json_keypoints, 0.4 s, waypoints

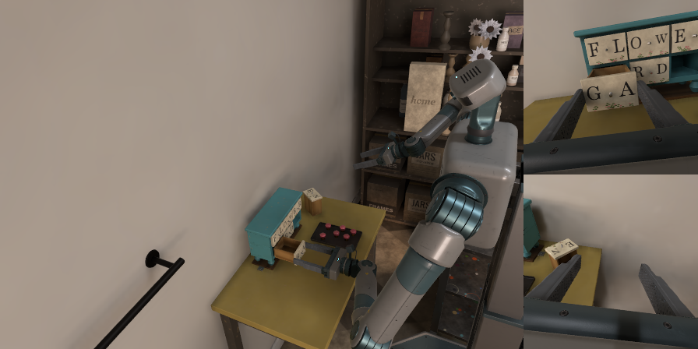R 512 -430 228, 90 0 -44, 0 -100 0, 98. L 580 93 86, 100 1 0, 1 -100 0, 87. Base. Camera 54 1116 1199, 46 -71 -53, -87 -48 -11
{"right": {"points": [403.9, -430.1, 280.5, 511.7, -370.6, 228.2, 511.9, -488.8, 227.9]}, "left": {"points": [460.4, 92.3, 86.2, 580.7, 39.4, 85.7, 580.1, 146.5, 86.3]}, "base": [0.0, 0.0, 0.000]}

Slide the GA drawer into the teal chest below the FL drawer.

{"right": {"points": [403.8, -429.9, 280.7, 511.6, -370.5, 228.3, 511.9, -488.6, 228.1]}, "left": {"points": [486.3, 91.5, 86.2, 606.6, 43.6, 85.9, 606.0, 140.8, 86.5]}, "base": [0.1, 0.0, 0.000]}
